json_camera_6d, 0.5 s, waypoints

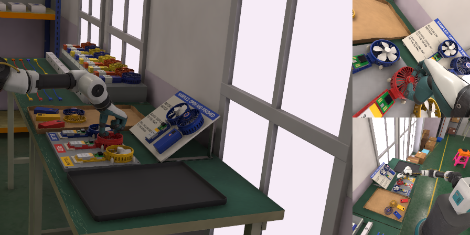R -230 67 1825, -8 95 28, 67 -16 73, 11, tips 17 29 106, 18 64 107, 7 45 63, -10 42 56, -22 42 51. Base. Camera 645, 9 -96 -28
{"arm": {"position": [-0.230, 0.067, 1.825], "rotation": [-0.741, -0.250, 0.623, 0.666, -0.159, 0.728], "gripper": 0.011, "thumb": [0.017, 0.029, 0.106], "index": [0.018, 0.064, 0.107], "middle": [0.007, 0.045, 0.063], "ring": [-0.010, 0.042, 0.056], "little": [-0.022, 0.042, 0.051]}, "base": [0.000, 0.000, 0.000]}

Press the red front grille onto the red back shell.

{"arm": {"position": [-0.234, 0.085, 1.829], "rotation": [-0.740, -0.252, 0.623, 0.667, -0.158, 0.728], "gripper": 0.000, "thumb": [0.017, 0.033, 0.105], "index": [0.019, 0.057, 0.105], "middle": [0.007, 0.045, 0.063], "ring": [-0.010, 0.041, 0.057], "little": [-0.022, 0.042, 0.051]}, "base": [0.000, 0.000, 0.000]}
